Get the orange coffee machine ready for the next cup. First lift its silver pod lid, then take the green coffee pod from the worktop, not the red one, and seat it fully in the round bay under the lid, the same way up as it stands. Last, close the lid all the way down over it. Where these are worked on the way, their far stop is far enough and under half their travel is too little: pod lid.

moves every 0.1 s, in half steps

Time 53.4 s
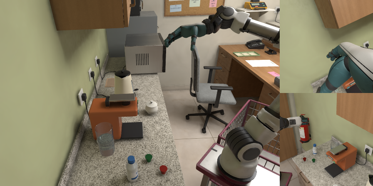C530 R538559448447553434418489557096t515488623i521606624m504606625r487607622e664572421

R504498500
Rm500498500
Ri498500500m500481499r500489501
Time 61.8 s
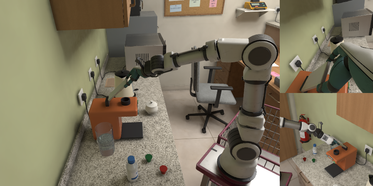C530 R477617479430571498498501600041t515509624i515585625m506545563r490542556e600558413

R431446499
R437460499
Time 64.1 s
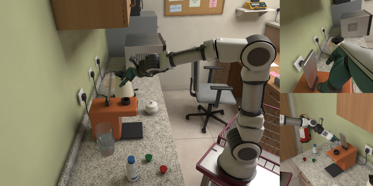C530 R474614471430572502503501600037t515511624i515582625m506544574r490540566e598558413

R547568443500512496500t500503500i500496500m500500499r500500501
R548570441499512496500t501517498i502482497m500500498r500500499
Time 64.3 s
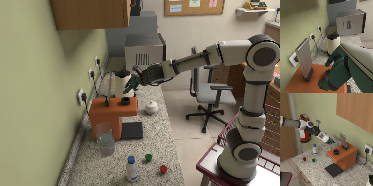C530 R478622465431573505508500600025t515519624i515574625m506544573r490540565e601557412

R547566443499510496500t499494501i499506501m500500501r500500501
R546570441498510494500
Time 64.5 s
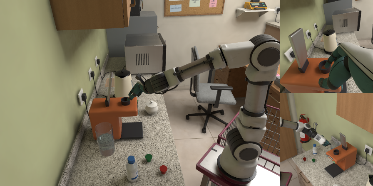C530 R483630459433574507511500599022t515520624i516572625m506544573r490540565e604557411

R547570443498512494500i499511501m500500502
R546572441499512496500
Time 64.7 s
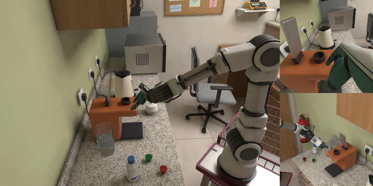C530 R488638453434575510516501599032t515514625i515579625m506544574r490540566e604557410

R542570443499512496500
R543570445498512494500
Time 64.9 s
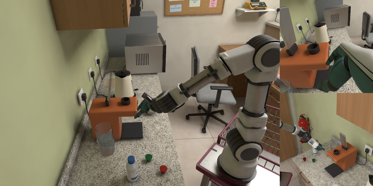C530 R492646447436576513520501598033t515514625i515580625m506544574r490540566e603557410

R542570443498512494500
R543570445499512496500
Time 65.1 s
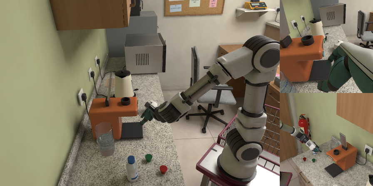C530 R496652442437576515524501597033t515514625i515580625m506544574r490540566e601557409

R542574443500512496500
R540572444498512494500
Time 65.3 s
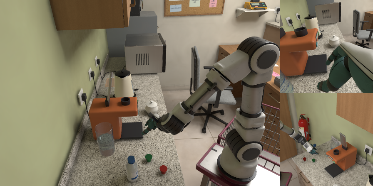C530 R501662435439577519529500596033t515514625i515580625m506544574r490540566e596558408

R541572445498512494500
R541570445498512494500
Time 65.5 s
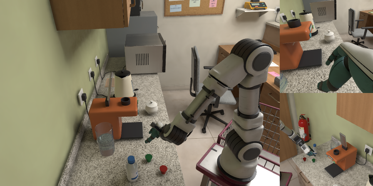C530 R506670429442579521533500594033t515514625i515580625m506544574r490540566e590559406

R539568446499510496500e436516484
R536562454499510496500
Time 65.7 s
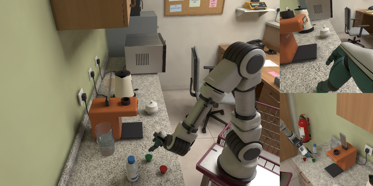C530 R509676424443579522536500593033t515514625i515580625m506544574r490540566e583560404

R526544468499508496500
R518528476
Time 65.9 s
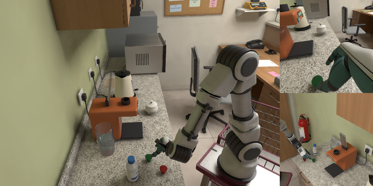C530 R512682420445580524539500592033t515514625i515580625m506544574r490540566e578562402

R511512489499502498500
hold
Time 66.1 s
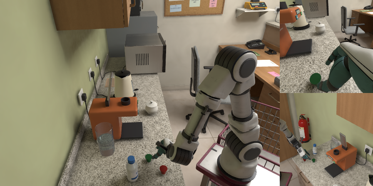C530 R513684419445580524540499592033t515514625i515580625m506544574r490540566e576563401

R502498499
hold
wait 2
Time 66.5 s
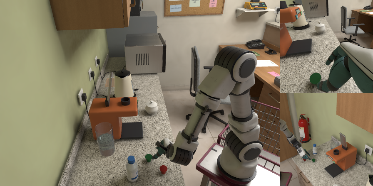C530 R513684419446580524540500592033t515514625i515580625m506544574r490540566e576563401

R495506504
R488520507
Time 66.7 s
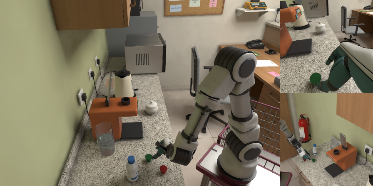C530 R512684420446580524540500592033t515514625i515580625m506544574r490540566e575563401

R481534512
R475542514t501502499
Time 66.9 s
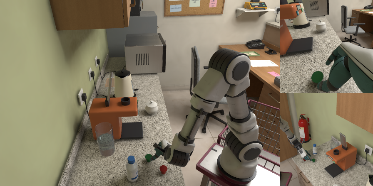C530 R510688421446580524540499592033t515514625i515580625m506544574r490540566e570565400

R477540513498500501500t501507499i500495500m500500499r500500499
R483534511t500502500i500497500m500500499r500500501
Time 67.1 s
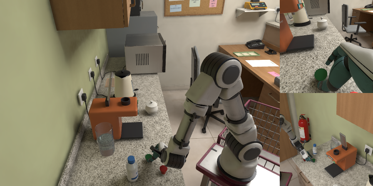C530 R507693422446581524540500592030t515516624i515579625m506544574r490540566e563568400

R488524507t500504500i500496500r500500499
R490518506t500499500i500501500m500500501r500500501
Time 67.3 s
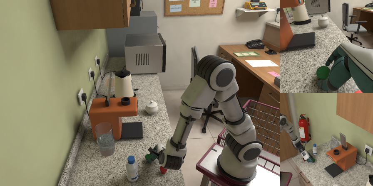C530 R505697423446581523540500592028t515517624i515576625m506544574r490540566e559570400

Rt500499500i500501500m500500501
R501500502
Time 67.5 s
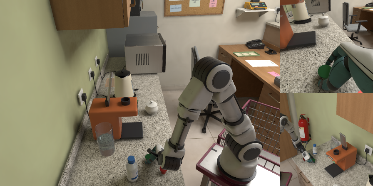C530 R504698423446581523540500592027t515518624i515577625m506543574r490540566e558571400

hold
Rt500505500i500495500
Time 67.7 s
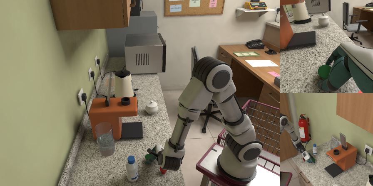C530 R504698424445580523540500592029t515517624i515577625m506544574r490540566e558571400

Rt500505500
hold
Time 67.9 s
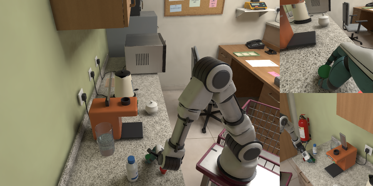C530 R504698424445580523540500592024t515520624i515574625m506544574r490540566e558571400

Rt500504500i500496500
Ri500496500
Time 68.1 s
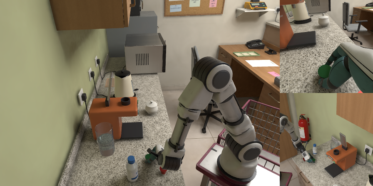C530 R504698424445580523540500592020t515522624i515572625m506544574r490540566e558571400

Rt500503500i500496500
Rt500504500i500496500
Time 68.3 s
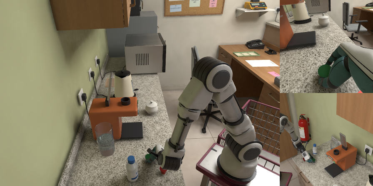C530 R504698424445580523540500592017t515524624i515569625m506544574r490540566e558571400

Rt500504500i500496500
Rt500504500i500496500
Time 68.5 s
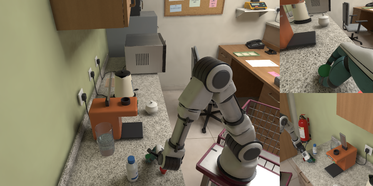C530 R504698424445580523540500592015t515526624i515568626m506544574r490540566e558571400

Rt500501500i500498500
Rt500505499i500494499m500500498r500500498
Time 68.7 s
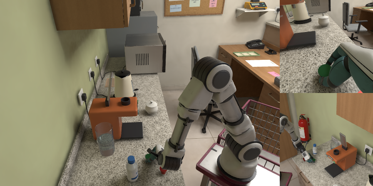C530 R504698424445580523540500592015t515526625i515568626m506544574r490540566e558571400

Rt500508498i501492498m500500497r500500497
Rm500500497
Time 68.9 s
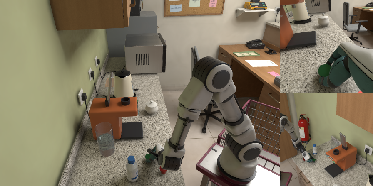C530 R504698424445580523540500592013t515527624i515567625m506544572r490540564e558571400

Rt500509498i501490498m500500497r500500497
Ri501491498m500500497r500500497
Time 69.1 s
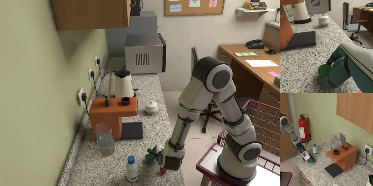C530 R504698424445580523540500592013t515527624i515566626m506544571r490540563e558571400

Rt501509498m500500497
Rm500500497r500500497
R502488499
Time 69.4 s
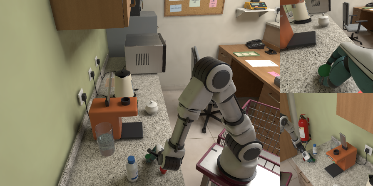C530 R504698424445580523540500592013t515527624i515566626m506544568r490540561e558571400

R502472499m500500497r500501497
R498450507500498500500
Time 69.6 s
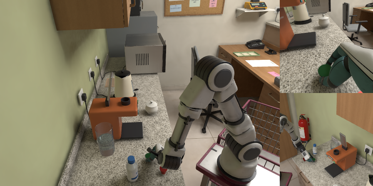C530 R504696423445580523540500592013t515527624i515566626m506544567r490540559e560570400

R488430520500494500500m500500497r500501498
R478418532500492500500
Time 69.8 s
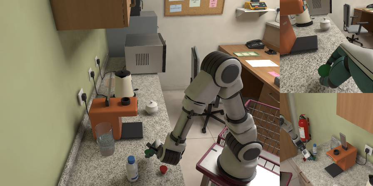C530 R503691425445581523539500592013t515527624i515566626m506544566r490541558e567566402

R471412541500490500500
R466410545501486502500m500501498r500501499
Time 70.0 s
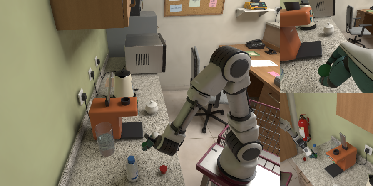C530 R499680430445581520535500594013t515527624i515566626m506544564r490541557e575563405

R466414545501486502500
R467414547501486502500
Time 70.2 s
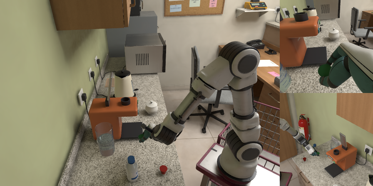C530 R495671434444581517529500596014t515527624i515566626m506545563r490542556e582561407

R465410548501486502500
R467412547500486500500
